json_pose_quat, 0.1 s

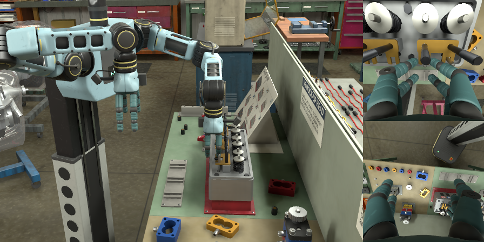R 330 -291 399, 0 0 -100, -44 90 0, 112, tips 19 -66 131, 19 66 131, -19 66 131, -19 -66 131. L 470 -2 179, 0 0 -100, 34 -94 0, 20, tips 19 18 131, 19 -18 131, -19 -18 131, -19 18 131. Base. Camera 896 -1171 831, -39 83 -40, 91 41 -2
{"right": {"position": [0.330, -0.291, 0.399], "rotation": [0.001, 0.227, -0.974, -0.001], "gripper": 0.112, "thumb": [0.019, -0.066, 0.131], "index": [0.019, 0.066, 0.131], "middle": [-0.019, 0.066, 0.131], "ring": [-0.019, -0.066, 0.131]}, "left": {"position": [0.470, -0.002, 0.179], "rotation": [0.000, -0.985, -0.174, -0.001], "gripper": 0.020, "thumb": [0.019, 0.018, 0.131], "index": [0.019, -0.018, 0.131], "middle": [-0.019, -0.018, 0.131], "ring": [-0.019, 0.018, 0.131]}, "base": [0.000, 0.000, 0.000]}

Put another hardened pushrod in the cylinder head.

{"left": {"position": [0.470, -0.001, 0.183], "gripper": 0.021, "thumb": [0.019, 0.019, 0.131], "middle": [-0.019, -0.017, 0.131]}}
